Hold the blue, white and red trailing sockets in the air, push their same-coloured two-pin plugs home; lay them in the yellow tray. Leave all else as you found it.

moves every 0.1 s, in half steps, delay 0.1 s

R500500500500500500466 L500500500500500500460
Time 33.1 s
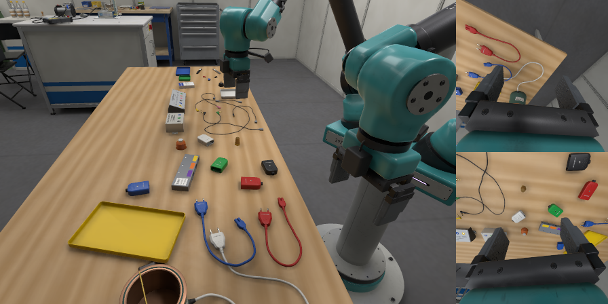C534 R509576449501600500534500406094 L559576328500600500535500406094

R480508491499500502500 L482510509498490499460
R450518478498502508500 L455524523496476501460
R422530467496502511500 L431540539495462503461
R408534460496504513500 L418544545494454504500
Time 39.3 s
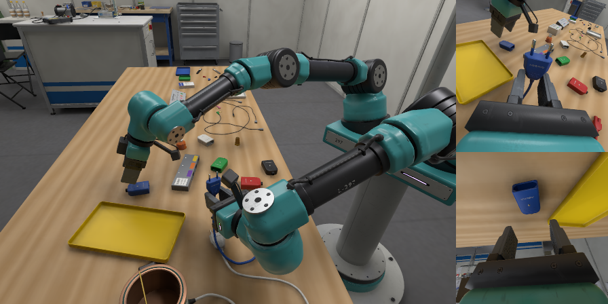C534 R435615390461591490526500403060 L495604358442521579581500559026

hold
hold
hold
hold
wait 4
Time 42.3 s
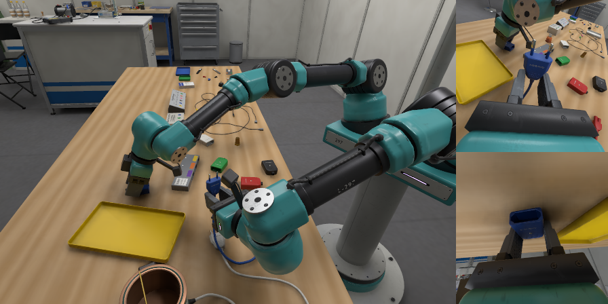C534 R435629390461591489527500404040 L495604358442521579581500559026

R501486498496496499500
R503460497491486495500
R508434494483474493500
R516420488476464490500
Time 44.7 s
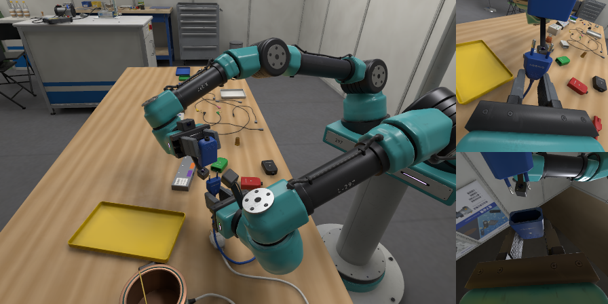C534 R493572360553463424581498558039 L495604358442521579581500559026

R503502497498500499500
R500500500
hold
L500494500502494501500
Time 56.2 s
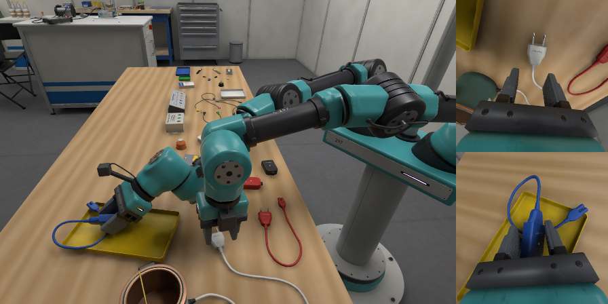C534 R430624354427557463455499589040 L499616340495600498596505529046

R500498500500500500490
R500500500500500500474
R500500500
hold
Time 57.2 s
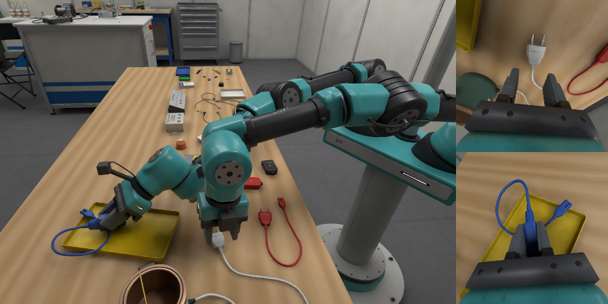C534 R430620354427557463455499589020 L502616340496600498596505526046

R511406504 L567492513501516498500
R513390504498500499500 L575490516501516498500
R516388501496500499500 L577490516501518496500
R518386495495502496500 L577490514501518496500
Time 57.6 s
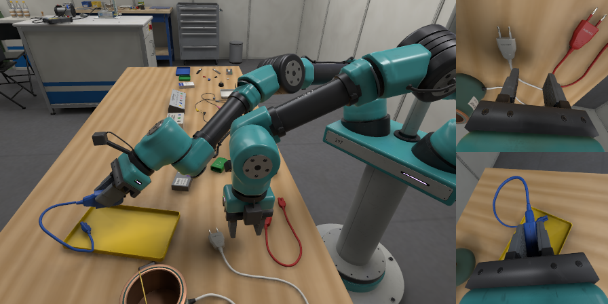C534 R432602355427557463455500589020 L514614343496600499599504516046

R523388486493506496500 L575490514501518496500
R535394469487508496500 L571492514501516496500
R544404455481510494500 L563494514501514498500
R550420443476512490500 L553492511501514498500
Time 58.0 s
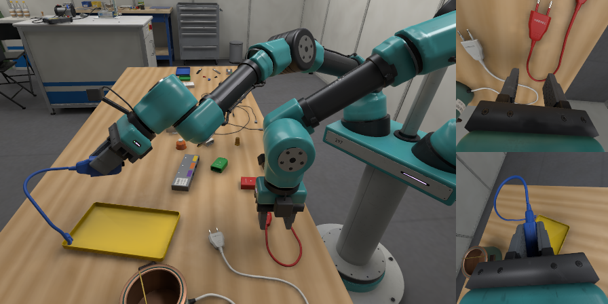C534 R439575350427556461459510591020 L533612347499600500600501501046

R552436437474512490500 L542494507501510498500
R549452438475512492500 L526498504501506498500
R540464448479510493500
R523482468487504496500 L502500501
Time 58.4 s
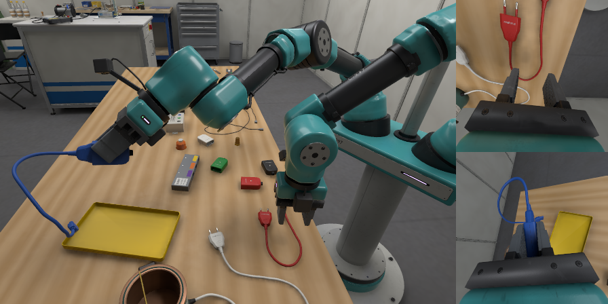C534 R450562337427554458469529590020 L540611348500600500600500494046

R508494488494502498500
hold
hold
R500498500
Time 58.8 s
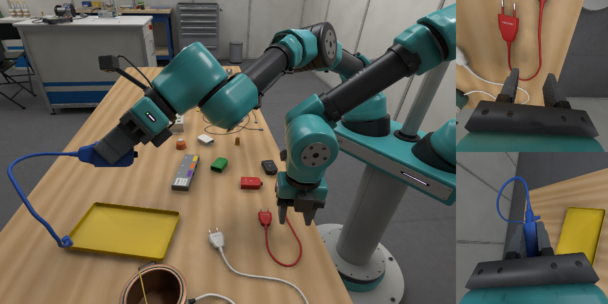C534 R452560335427553456471534590020 L540611348500600500600500494046

hold
hold
hold
hold
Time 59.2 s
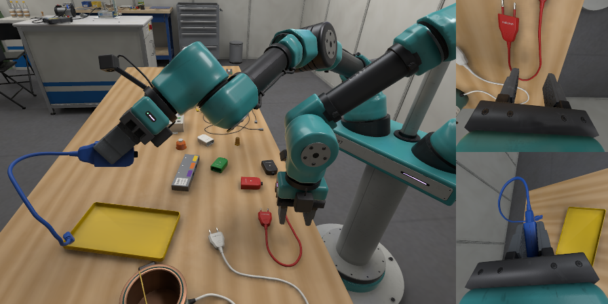C534 R452560335427553456471533590020 L540611348500600500600500494046

hold
hold
hold
R500504500
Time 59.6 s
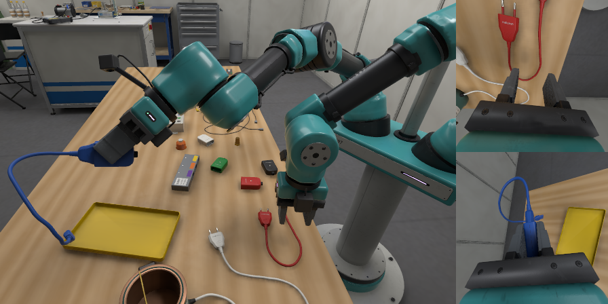C534 R452560335427553456471533590020 L540611348500600500600500494046

R494522498
R489546496
R485568495
R482578496
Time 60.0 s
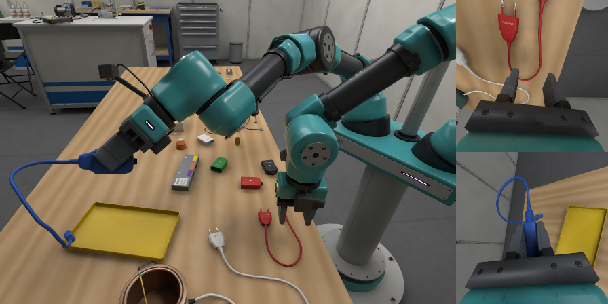C534 R451565334427553457471533590020 L540611348500600500600500494046

R479586500
R480586502
R478588510
R477588514
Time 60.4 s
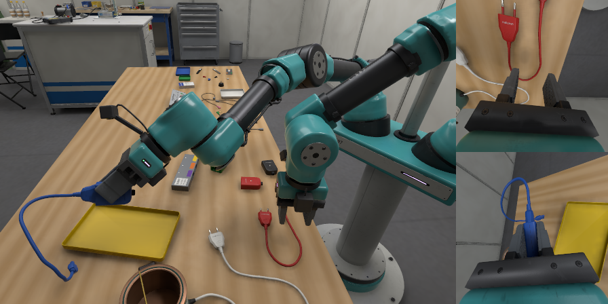C534 R447584334427553457471533590020 L540611348500600500600500494046

R476586517
R477582520
R476584522
R479580519
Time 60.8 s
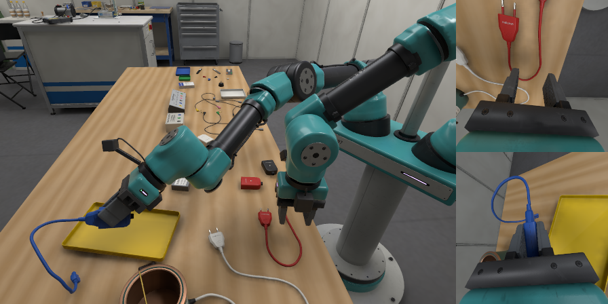C534 R442603338427553457471533590020 L540611348500600500600500494046

R483572513
R487560508
R492546504
R498530499
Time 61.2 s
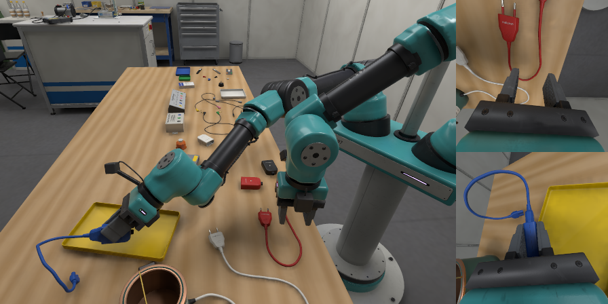C534 R438619341427553456471533590020 L540611348500600500600500494046

R498514499
hold
hold
hold
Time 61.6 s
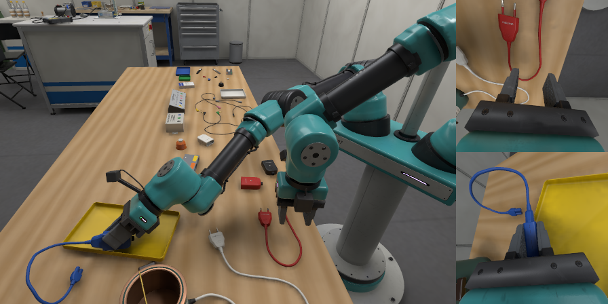C534 R437623341427553456471534590020 L540611348500600500600500494046

hold
hold
R500500500
R500500500498500499500
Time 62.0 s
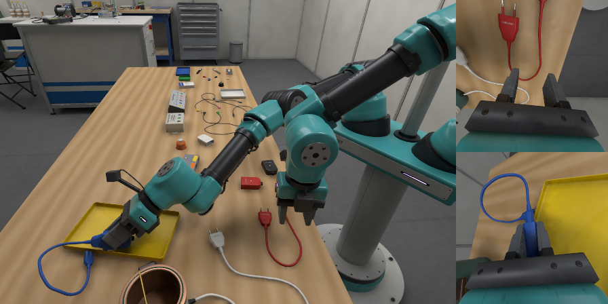C534 R437623341427553456471533590020 L540611348500600500600500494046

R498504499492500498500
R500508500489500496500
R502508501490500497500
hold
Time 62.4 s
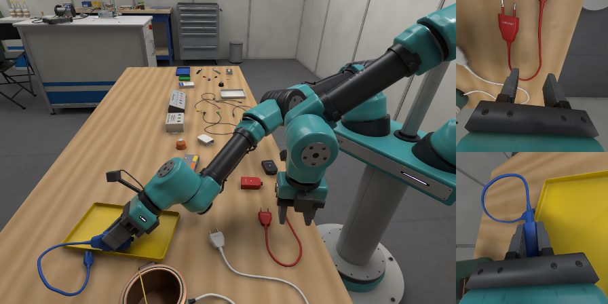C534 R437623341428552454471538588020 L540611348500600500600500494046

R502506501
hold
R502506501503498499536
R501506504508500501500
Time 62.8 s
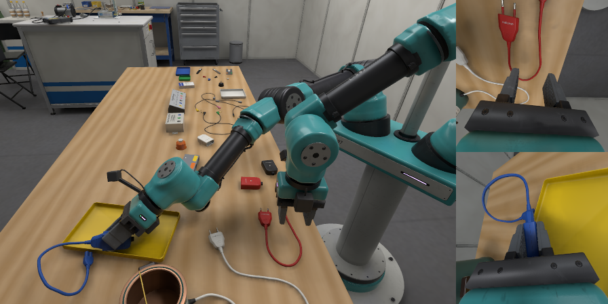C534 R437623341428551453472540587020 L540611348500600500600500494046

R499504508512500502500
R498500512513500504500
R498502512513500504500
R498504512514500502500
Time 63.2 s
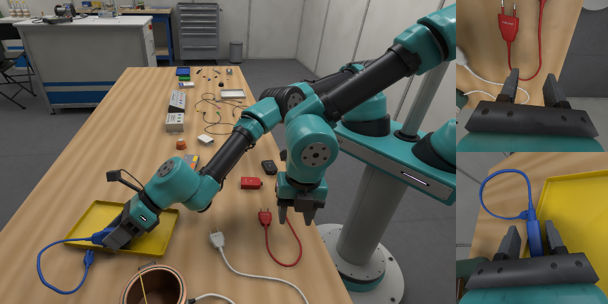C534 R437623343427553457470532590054 L540611348500600500600500494046

R499502510512500502500
R497502510510500501500
R498500508510500503500
hold
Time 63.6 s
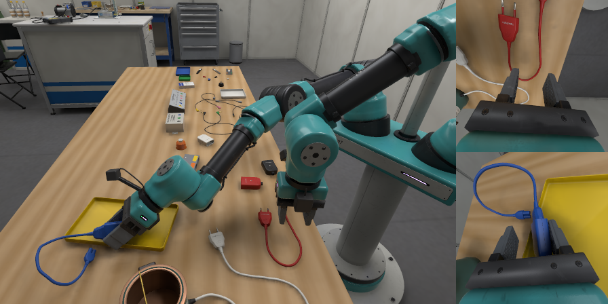C534 R436624345427556461470524592056 L540611348500600500600500494046

hold
hold
R499496502
R498492506
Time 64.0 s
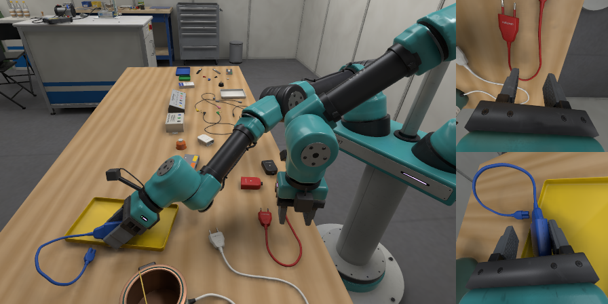C534 R436624345426556463469522593056 L540611348500600500600500494046

R494492511
R496496513
R497500516
R497498516
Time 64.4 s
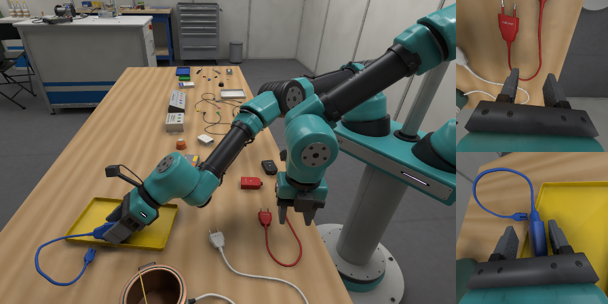C534 R436623348426556463470522593056 L540611348500600500600500494046

R497500516
R498502514
R497500510
hold
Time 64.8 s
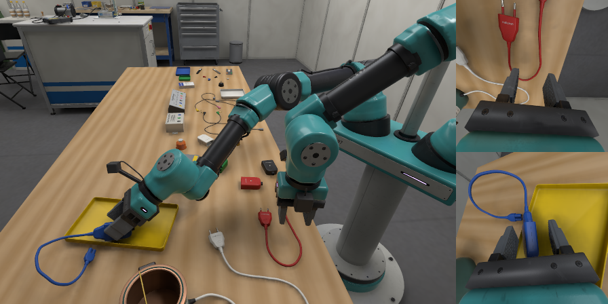C534 R435623351426556463470522593056 L540611348500600500600500494046

hold
R499502504
R497500510
R496500513
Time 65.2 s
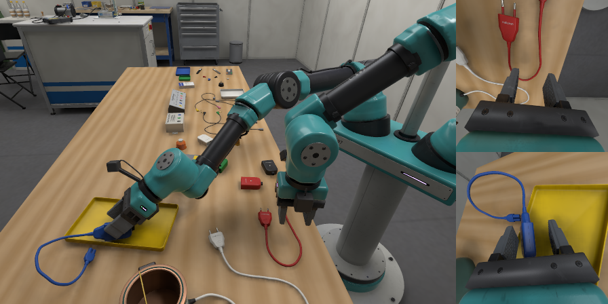C534 R435623352426556463470522593056 L540611348500600500600500494046

R498500512
R498500512
R496498511
R496500511
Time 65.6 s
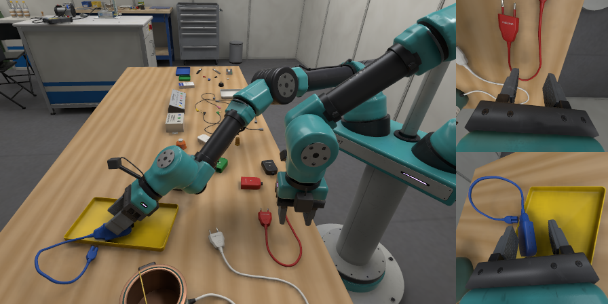C534 R434622355426556463469522593056 L540611348500600500600500494046

R497502510
R498502506
R499500502
hold
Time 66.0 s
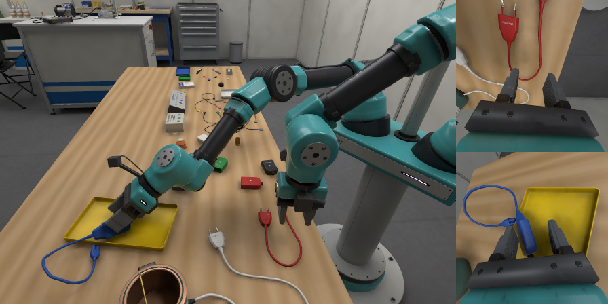C534 R434623356426556463469522593056 L540611348500600500600500494046

hold
hold
R502500494508500502469
R502500486515502505500
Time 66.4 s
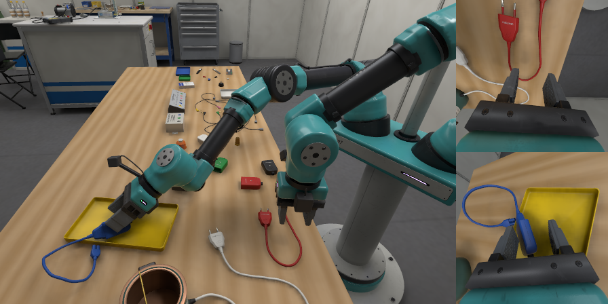C534 R433623356426556463469521593055 L540611348500600500600500494046

R506502483518502504500
R504502487518500504500
R502500488516500503500
R504504489514500502500
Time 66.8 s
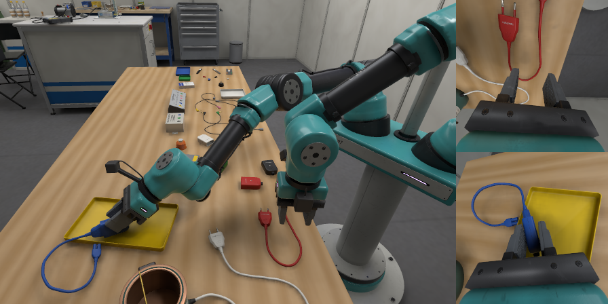C534 R434623353424558471469506595025 L540611348500600500600500494046

R504502493508500502500
R501500498
hold
hold
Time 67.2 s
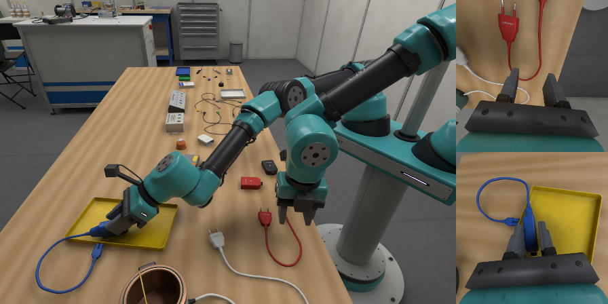C534 R435623352423558473469503595025 L540611348500600500600500494046

R500500500500500500520
hold
hold
hold
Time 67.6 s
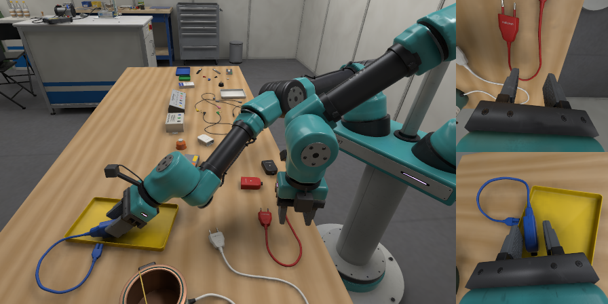C534 R435623352423558473469503595043 L540611348500600500600500494046

hold
hold
R502496501
R511480504500502500500
R524458510500504500500
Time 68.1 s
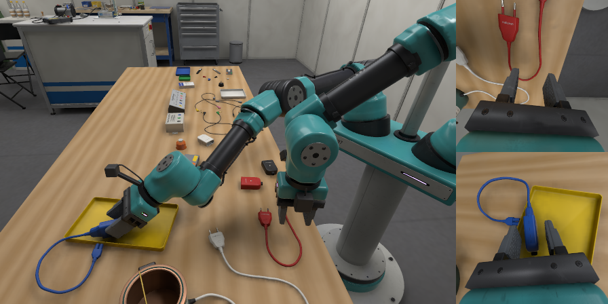C534 R435622352423558473469503595045 L540611348500600500600500494046

R539444523503506499500
R551442537501506498500
R559456559501508498500
R563478579501508498500
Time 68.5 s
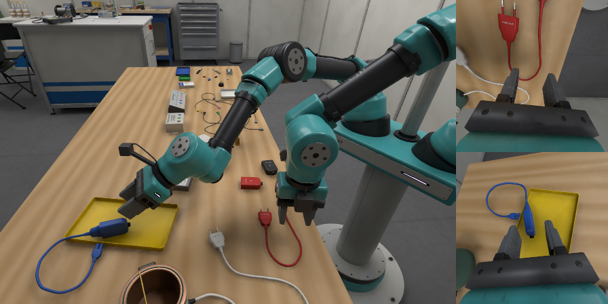C534 R445611358422558477474503596045 L540611348500600500600500494046

R564494590501508498500
R564500594501510498500
R563504592503510499500
R564504594503510499500
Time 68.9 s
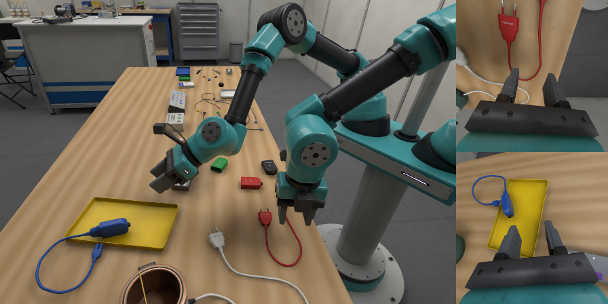C534 R460609380420558484481502598045 L540611348500600500600500494046

R572504584501510498500
R584502571501512498500
R595504556503512499500
R603504538503512499500 L497500501
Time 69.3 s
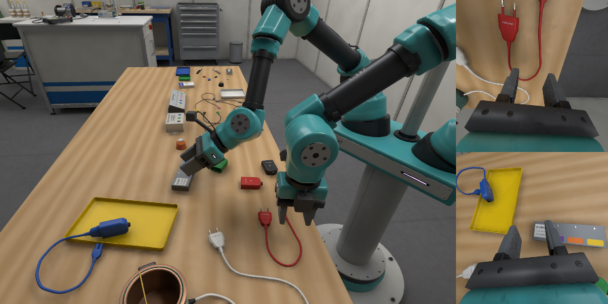C534 R476609395420559490488502599045 L540611348500600500600500494046

R607504528503512499500 L484506512
R607504526503514499500 L466514521
R603504525503514499500 L455520528
R600504522503512499500 L455522530
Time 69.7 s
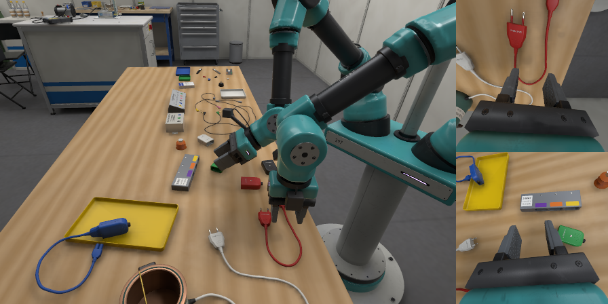C534 R499609402419559497497501600045 L535613351500600500600500494046

R582502520502510501500 L460520527
R567502515500508500500 L465516522
R539502508 L479508514
R514502502 L492502504
